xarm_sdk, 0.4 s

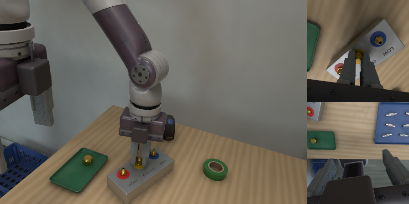R 427 -156 224, 0 0 -100, 0 -100 0, 94. L 566 31 57, -1 -1 -100, 100 3 -1, 14. Camera 629 -383 434, -10 88 -47, 98 16 10
right.set_servo_cartesian([426.8, -155.6, 224.4, -180.0, 0.1, 0.0])
right.set_gripper_position(850)
left.set_servo_cartesian([566.1, 30.7, 57.4, -179.7, 0.5, 91.9])
left.set_gripper_position(130)

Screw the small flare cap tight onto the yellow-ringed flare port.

right.set_servo_cartesian([426.7, -155.8, 224.4, -180.0, 0.1, 0.0])
left.set_servo_cartesian([566.1, 31.0, 57.4, -179.8, 0.3, 91.0])
left.set_gripper_position(0)
